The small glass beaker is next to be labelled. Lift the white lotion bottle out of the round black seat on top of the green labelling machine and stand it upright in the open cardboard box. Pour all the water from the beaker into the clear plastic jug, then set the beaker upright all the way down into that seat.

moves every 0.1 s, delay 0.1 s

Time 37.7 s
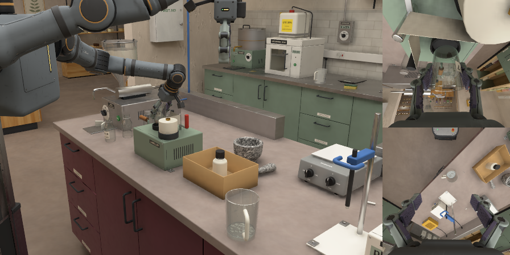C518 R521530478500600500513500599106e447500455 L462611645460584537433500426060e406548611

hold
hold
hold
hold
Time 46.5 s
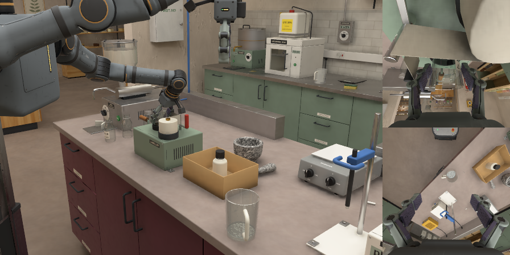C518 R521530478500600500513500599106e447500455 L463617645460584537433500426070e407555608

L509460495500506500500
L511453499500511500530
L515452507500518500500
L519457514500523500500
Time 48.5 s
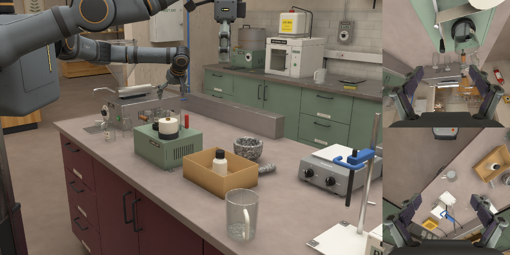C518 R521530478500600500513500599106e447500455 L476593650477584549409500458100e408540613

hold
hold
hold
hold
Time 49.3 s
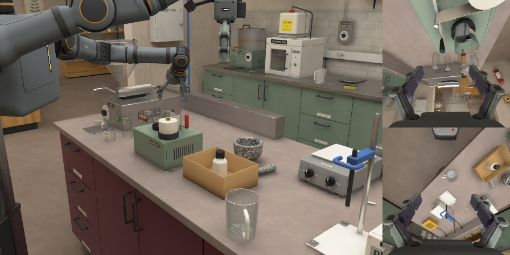C518 R521530478500600500513500599106e447500455 L476593650477584549409500458100e408540613

hold
hold
hold
hold
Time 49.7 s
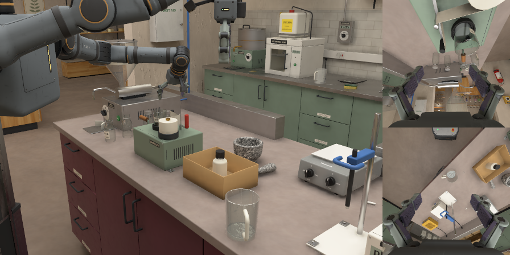C518 R521530478500600500513500599106e447500455 L476593650477584549409500458100e408540613

hold
hold
hold
hold
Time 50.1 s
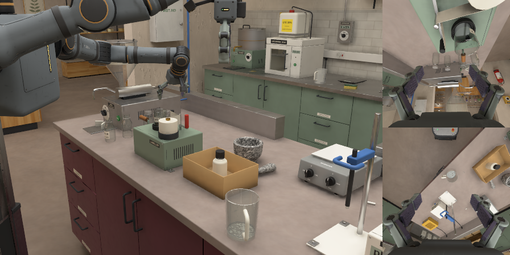C518 R521530478500600500513500599106e447500455 L476593650477584549409500458100e408540613

hold
hold
hold
hold
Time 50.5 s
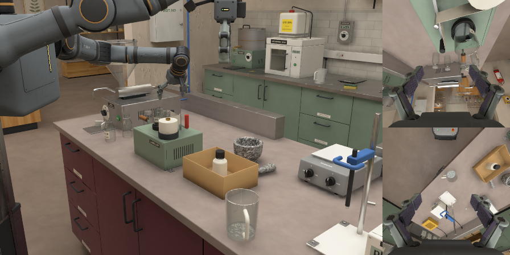C518 R521530478500600500513500599106e447500455 L476593650477584549409500458100e408540613

hold
hold
hold
hold
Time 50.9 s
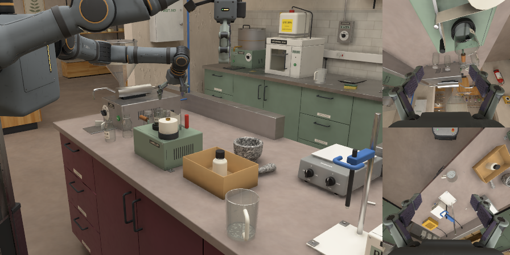C518 R521530478500600500513500599106e447500455 L476593650477584549409500458100e408540613

hold
hold
hold
hold
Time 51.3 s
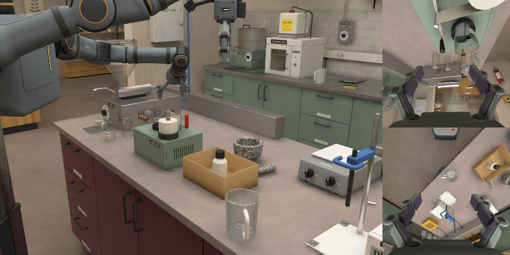C518 R521530478500600500513500599106e447500455 L476593650477584549409500458100e408540613

hold
hold
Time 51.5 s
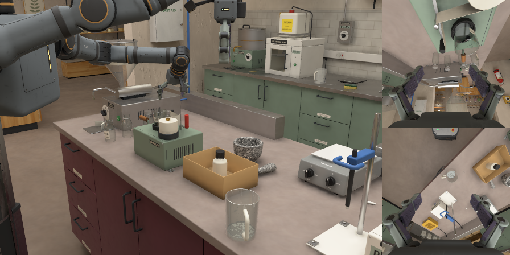C518 R521530478500600500513500599106e447500455 L476593650477584549409500458100e408540613

hold
hold
hold
hold
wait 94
done
